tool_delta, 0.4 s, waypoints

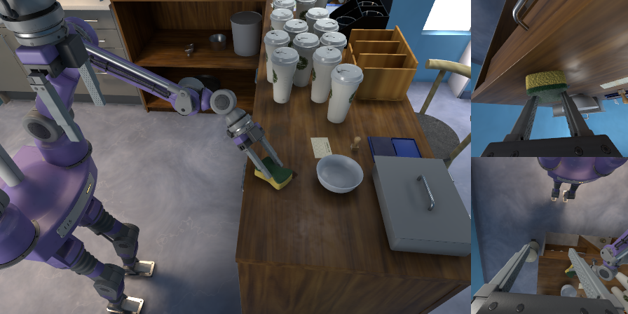R -263 310 390, 0 100 0, 12 0 99, 80. L 81 660 557, 57 66 -49, 67 -2 74, 42. Camera 689, -3 74 68, 100 4 0

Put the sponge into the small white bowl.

R499501500500500500500 L482542525500501500498
